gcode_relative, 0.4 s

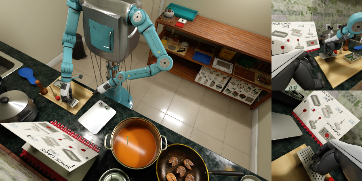R 508 -12 923, 0 5 -100, 97 24 1, 12, tips 16 33 124, 23 59 125, 6 61 125. L 372 130 979, -4 -64 -77, -100 7 -1, 12, tips 18 -28 107, 18 -66 108, 6 -43 74. Base. Camera 828 612 1841, -55 -23 -80, -49 87 9

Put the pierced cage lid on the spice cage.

T1 G91 G1 X-32.7 Y-73.8 Z30.8 A-1.1 B-0.3 C1.3 S0.0
T1 M100 (thumb) 0.1 3.4 -1.4
T1 M100 (index) -0.3 -2.7 -0.9
T1 M100 (middle) 0.2 -1.5 -0.4
T2 G91 G1 X0.0 Y0.0 Z0.0 A0.0 B0.0 C0.0 S12.2
